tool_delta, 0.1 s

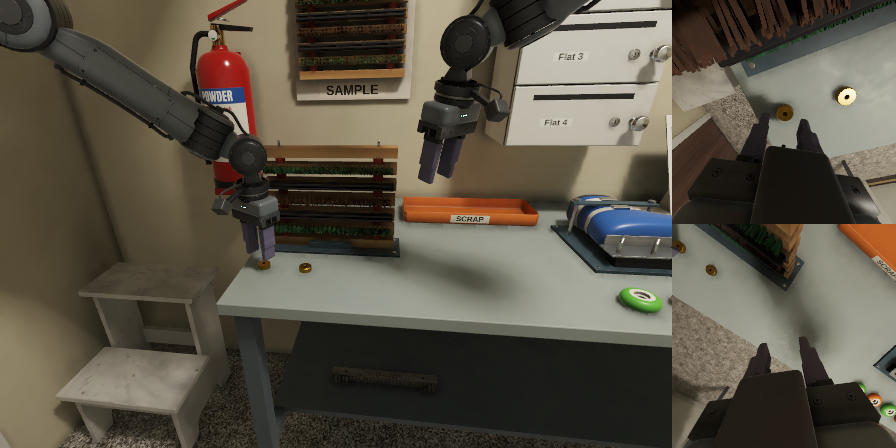R 176 178 608, -10 99 13, 80 0 60, 43. L -174 356 660, 0 100 0, 79 0 -62, 41. Base. Camera 402, -1 41 91, 100 3 0

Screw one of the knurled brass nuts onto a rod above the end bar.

R500500500 L503501517500500500500
